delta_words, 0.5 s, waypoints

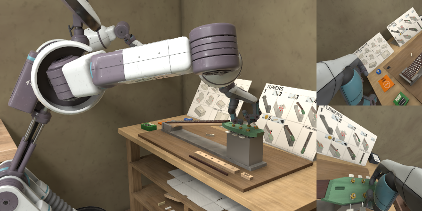R 334 382 1253, 5 100 -3, 100 -5 2, 5, tips 24 40 133, 26 77 136, 9 54 92. L -82 215 1881, 1 100 0, -94 1 -35, 42, tips 22 -16 147, 21 -101 148, 9 -55 93. Base. Camera 566, -1 23 97, 100 4 0

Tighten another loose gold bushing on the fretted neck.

R right 31 down 1 near 5 ccw 42 tipleft 3t500500500i500500500m500500500 L right 0 tipaway 0t499499500i500500500m500500499 B500500500
